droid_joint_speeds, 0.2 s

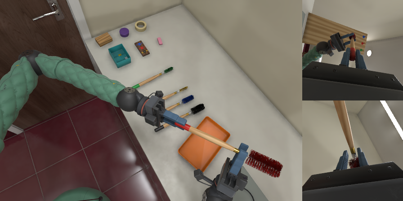R joints 38 20 -35 108 -134 -15 -112, 815 -5 405, 45 48 75, -72 -31 63, 28. L joints 51 62 -51 127 15 0 -21, 716 147 364, 53 -82 21, -2 24 97, 17. Torso joints 588. Camera 529 38 927, 22 36 -91, 89 -45 4

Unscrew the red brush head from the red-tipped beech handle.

[-0.37, -0.54, 0.74, 0.36, 0.02, 1.61, -0.42, 0.74, 0.03, 0.01, -0.02, 0.00, -1.12, 0.01, -1.08, 1.00, 0.000]
